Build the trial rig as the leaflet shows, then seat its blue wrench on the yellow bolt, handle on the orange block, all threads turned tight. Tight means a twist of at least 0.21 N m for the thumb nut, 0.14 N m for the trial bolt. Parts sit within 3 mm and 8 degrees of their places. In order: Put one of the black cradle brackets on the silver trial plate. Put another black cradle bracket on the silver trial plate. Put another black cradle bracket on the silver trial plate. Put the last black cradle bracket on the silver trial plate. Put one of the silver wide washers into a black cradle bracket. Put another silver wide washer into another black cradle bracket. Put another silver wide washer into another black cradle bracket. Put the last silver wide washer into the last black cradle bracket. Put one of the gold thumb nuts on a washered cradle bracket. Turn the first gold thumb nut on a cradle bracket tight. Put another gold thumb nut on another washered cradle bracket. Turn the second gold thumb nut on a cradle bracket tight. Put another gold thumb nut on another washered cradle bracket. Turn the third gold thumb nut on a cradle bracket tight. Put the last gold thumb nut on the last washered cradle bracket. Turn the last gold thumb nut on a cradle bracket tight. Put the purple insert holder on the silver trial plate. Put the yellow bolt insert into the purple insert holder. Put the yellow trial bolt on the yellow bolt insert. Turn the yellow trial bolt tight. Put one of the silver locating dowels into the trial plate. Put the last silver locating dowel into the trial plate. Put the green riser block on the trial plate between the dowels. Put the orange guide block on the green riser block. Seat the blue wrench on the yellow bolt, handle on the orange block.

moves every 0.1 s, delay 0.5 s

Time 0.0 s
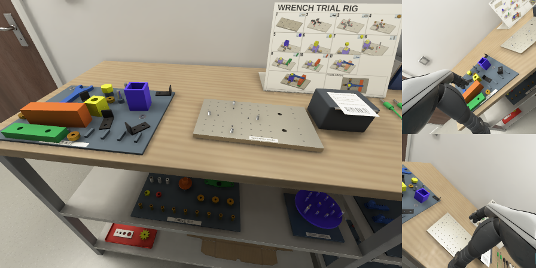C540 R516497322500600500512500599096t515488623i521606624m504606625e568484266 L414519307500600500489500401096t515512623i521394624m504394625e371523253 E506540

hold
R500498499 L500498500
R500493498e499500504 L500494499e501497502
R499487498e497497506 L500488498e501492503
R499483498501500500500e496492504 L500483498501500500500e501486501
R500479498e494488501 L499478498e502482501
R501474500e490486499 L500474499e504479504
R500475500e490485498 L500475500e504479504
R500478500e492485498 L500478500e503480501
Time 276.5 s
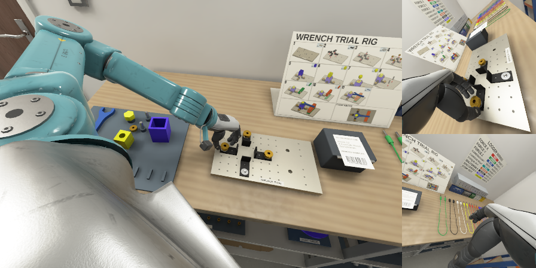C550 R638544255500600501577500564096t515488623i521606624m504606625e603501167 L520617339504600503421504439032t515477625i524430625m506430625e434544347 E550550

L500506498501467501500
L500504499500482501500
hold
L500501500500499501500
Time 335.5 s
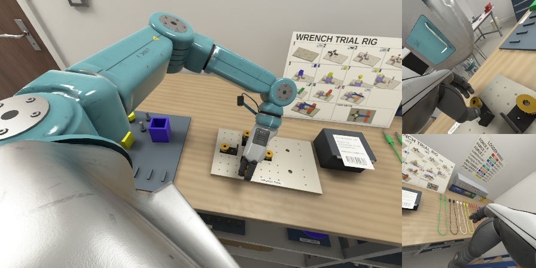C550 R638544255500600501577500564096t515488623i521606624m504606625e603501167 L534617318498600496516504599032t515477624i524430625m506430625e478543350 E550550

L499500499500466499500e477494498
L499500499500474499500e482501498
L500499500500479499500
L500499499500482500500
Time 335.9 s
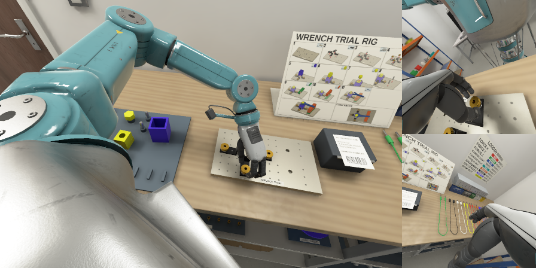C550 R638544255500600501577500564096t515488623i521606624m504606625e603501167 L534617318502600496443504582032t515477624i523429625m506430625e458540352 E550550

L500500499499483500500
L500501499500481500500
L500501500500478500500
L500500500500473500500
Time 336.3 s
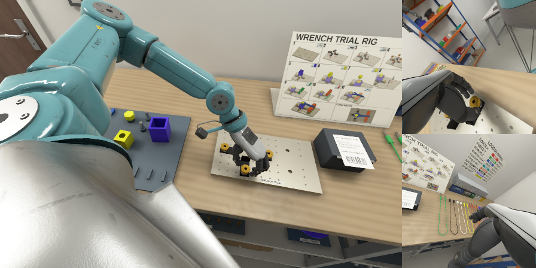C550 R638544255500600501577500564096t515488623i521606624m504606625e603501167 L534617318504600498414505552032t515477624i523429625m506430625e450538351 E550550

L500500500500469500500
L500499501500464500500
L501499501501459499500
L501499500501455499500
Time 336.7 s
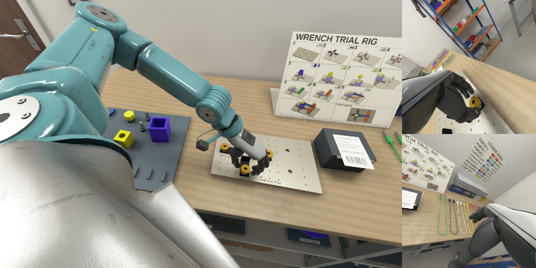C550 R638544255500600501577500564096t515488623i521606624m504606625e603501167 L534617317504600498404505526032t515477624i523429625m506430625e447541351 E550550

L502500499500452499500e544524500
L501503499500449500500
L500505499501448500500e561525491
L500506499501457501500e551522488
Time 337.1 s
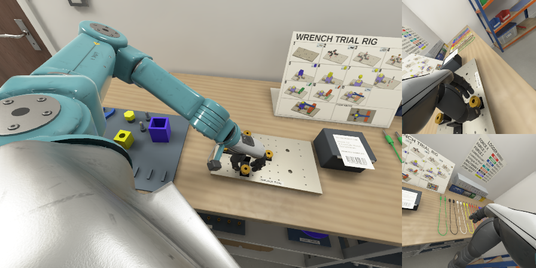C550 R638544255500600501577500564096t515488623i521606624m504606625e603501167 L533617318504600501403504475032t515477624i523429625m506430625e448549350 E550550

L500506499501469501500e535518489
L499505500500483501500
L499504501500493501500m500499501
Lm500497501
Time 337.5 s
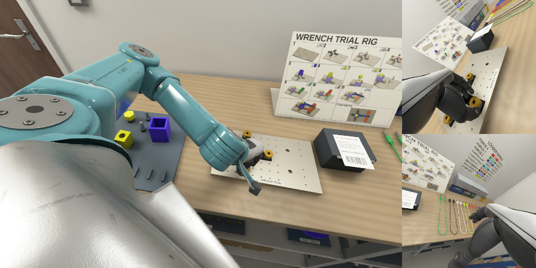C550 R638544255500600501577500564096t515488623i521606624m504606625e603501167 L534618318504600503445505417032t515477624i523429625m506430625e469560348 E550550

hold
Lt500498500i500502500m500500501
L499503501499502502500t500496500i500504500m500503501
L499503501499504502500
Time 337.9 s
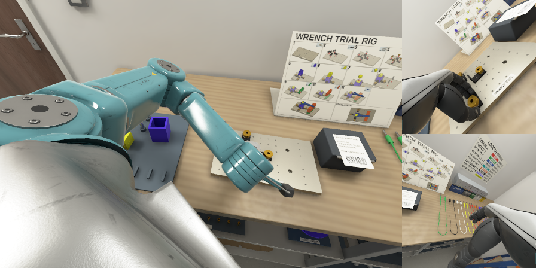C550 R638543255500600501577500564096t515488623i521606624m504606625e603501167 L534618317503600505472506404031t515477624i523429625m507432624e478565345 E550550

L500502501500504501500t500497500i500504500m500504500
L500501501500504500500t500497500i500504500m500499500
L500501500500504500500t500502500i500504500
L500501500500505500500t500497500i500501500m500502500
L500501500499511500500t501487497i499505498m500507498
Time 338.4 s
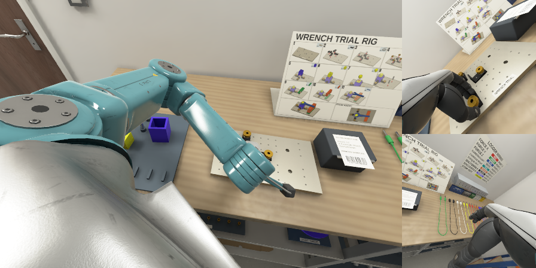C550 R638543255500600501577500564096t515488623i521606624m504606625e603501167 L534619317502600505471505404026t515474624i523432625m507434625e477565346 E550550

L500500500499520500500t502477493i499510497m499511496
L500500501500536500500t502475491i499511496m499512495e463477511
L500500501500549500500t502475492i498512497m499513495
L500500501500554500500
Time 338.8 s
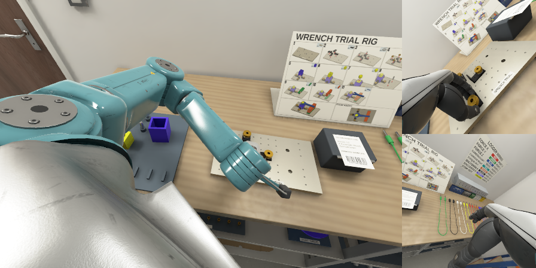C550 R638543255500600501577500564096t515488623i521606624m504606625e603501167 L534619318502600505466506406024t515474624i524435625m506436625e476564346 E550550

L500500501500553500500
L500501500499548500500t501477492m500511495e468474500
L500501500499543500500t501479493i499511497
L500501500499538500500t500480494i499510497m500510496
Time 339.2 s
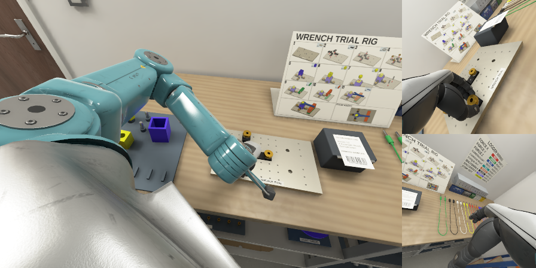C550 R638543255500600501577500564096t515488623i521606624m504606625e603501167 L534619318503600504432505427019t516471624i524437625m506438625e462556350 E550550

L499501500499533500500t500481494i499509497
L499501500499527500500t500482494m500509496e510484502
L500501500500523500500t501483495i499508497e509490502
L500501500500519500500e508498501
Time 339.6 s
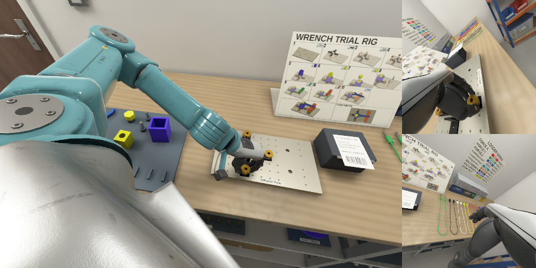C550 R638544255500600501577500564096t515488623i521606624m504606625e603501167 L534619318504600501400505492019t516471624i523436625m505438625e448545350 E550550

L500501500500517500500
L499501500500519501500t501483495m500509497
L499501500500524501500t501485496i499507498m500508497
L499501500500532500500t501483494i498509497m500510496
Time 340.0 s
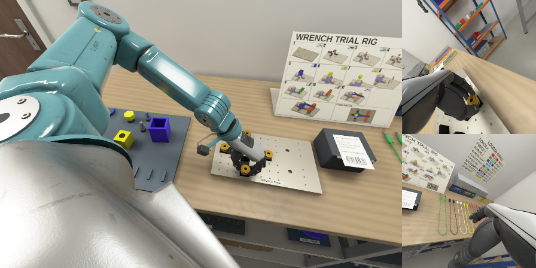C550 R638544255500600501577500564096t515488623i521606624m504606625e603501167 L534619318505600497407505536019t515471624i524436625m506437625e450538351 E550550

L500501500500541500500t501480493i498510497m500511495
L500501499500550500500
L500500499500556500500t501478493i498511497m500512495e547509498
L500500499500558500500t502477492
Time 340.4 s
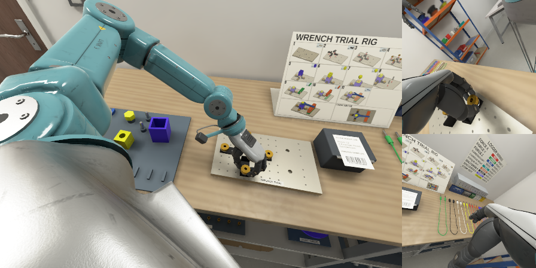C550 R638544255500600501577500564096t515488623i521606624m504606625e603501168 L534620318503600497420505560019t515471624i524436625m506437625e454540352 E550550

L500500499500559500500m500512495e556503490
L500500499500559500500
L500501499501559501500t502478493i499510497e550499483
L500501499501559500500e547493481
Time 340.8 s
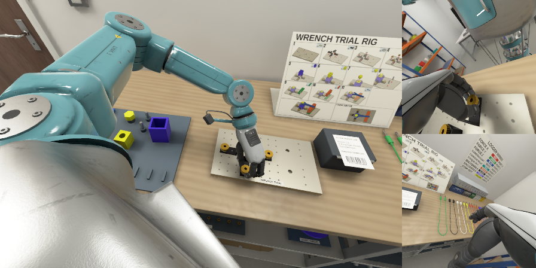C550 R638544255500600501577500564096t515488623i521606624m504606625e603501167 L534620318501600495471505596019t515471624i523437625m506437625e468545352 E550550

L500500499501559500500t501479493i499509497m500510496
L500500500501559500500t501480493i499508497e532490483
L500501500501558500500t500481494m499509496
L500500500501548500500
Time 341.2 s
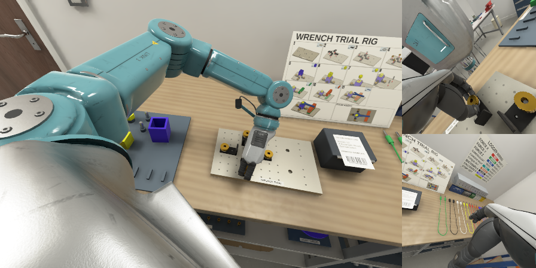C550 R638543255500600501577500564096t515488623i521606624m504606625e603501167 L534619318498600495554505584019t515472624i523437625m506438625e490546346 E550550

L500500500501534500500e510492493
L500500500501518500500t501479494m500510496
Lt500482495i498507498m500509497
L500500500500501500500t500485496i499506499m500507498
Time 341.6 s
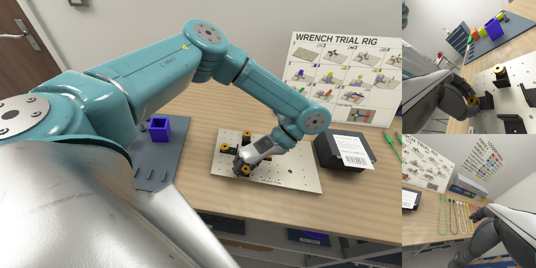C550 R638544255500600500577500564096t515488623i521606624m504606625e603501167 L534619318495600499599505514019t515472624i524437625m507438625e504542339 E550550

Lm500507497
Li499506498
Lt500489497i499505498m500506497
L500501500500501500500t500496499i500501499m500502499
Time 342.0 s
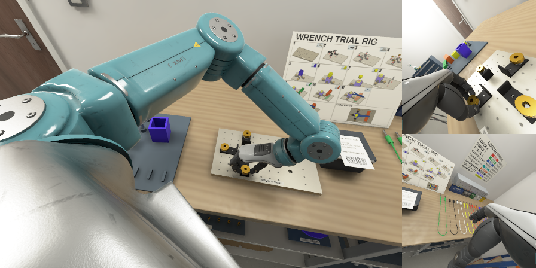C550 R638544255500600501577500564096t515488623i521606624m504606625e603501167 L534620318495600502596506472019t515472624i524437625m506438625e507541337 E550550

L500500500500503500500t500501500i500499500m500499500
L500500500500503500500t500501500i500499500m500499500
L500500500t500502500i500498500m500498500
L500498500500490500500t500502500i500497500m500498500
L500495500500477500500t500504500i500495500m500493500
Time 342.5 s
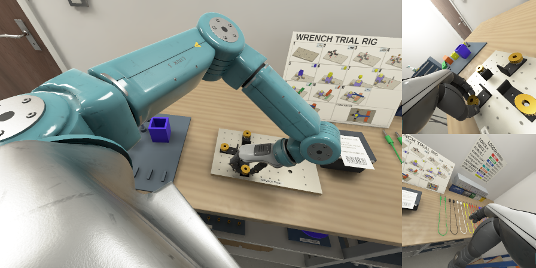C550 R638544255500600501577500564096t515488623i521606624m504606625e603501167 L534620318495600502596505471021t515472624i524436625m506437625e507541337 E550550

L500494501500462500500t500503500m500494500e488503508
L500495501500451500500t500501500m500496500e483503511
L500497501500447500500e476505514
L500499500500446500500
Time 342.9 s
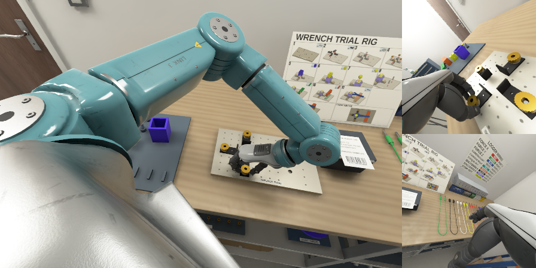C550 R638544255500600501577500564096t515488623i521606624m504606625e603501167 L534619318495600502596505474025t515475624i524434625m506435625e506541338 E550550

L499500500500445500500e465504517
L499500501500445500500
L500500501500446500500e455499516
L499500500500446500500
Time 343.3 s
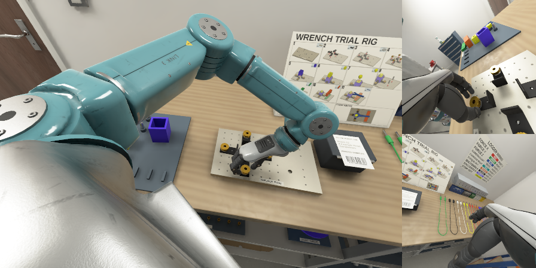C550 R638544255500600501577500564096t515488623i521606624m504606625e603501167 L534617318495600499592505538032t515477624i524430625m506429625e500542342 E550550

L499500500500445499500e447496511
L499500500500446499500
L499500500500448499500
L499500500500451499500e459491500
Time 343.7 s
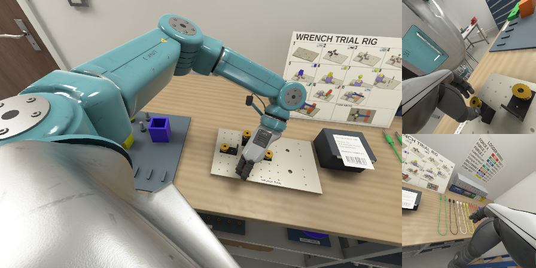C550 R638544255500600501577500564096t515488623i521606624m504606625e603501167 L534617318497600496536505593032t515477624i524430625m506429625e483543349 E550550

L500500500500458499500
L500500499500466499500
L499500498500474499500e484497498
L499499499500479500500e485504498
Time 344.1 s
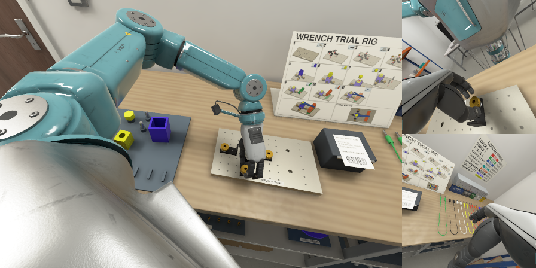C550 R638543255500600501577500564096t515488623i521606624m504606625e603501167 L534617318501600496458504591032t515477624i524430625m506429625e462542352 E550550

L500500500500482500500
L500500500500483500500
L500500499500481500500
L500500500500478500500
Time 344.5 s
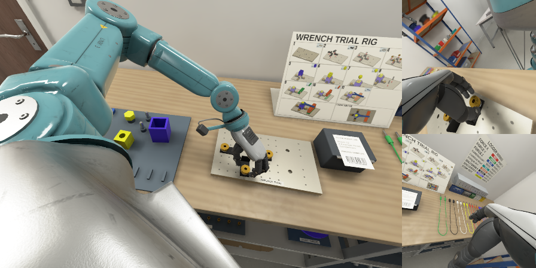C550 R638544255500600501577500564096t515488623i521606624m504606625e603501167 L534617318504600497418505558032t515477624i524430625m506429625e452538352 E550550

L500500500500474500500
L500500500500469500500
L500500500500463499500
L501499500500459499500
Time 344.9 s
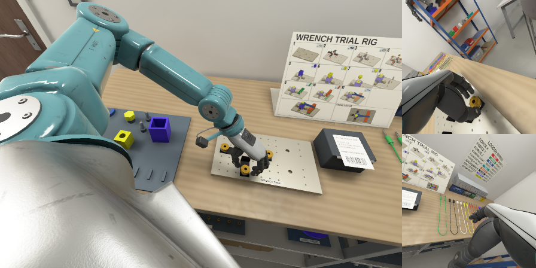C550 R638544255500600501577500564096t515488623i521606624m504606625e603501167 L534618318504600498406504534032t515477624i524430625m506429625e448541351 E550550

L501499500501455499500e530521502
L501500500501452500500
L501502500500449500500e555526496
L501505499500448500500e559526491
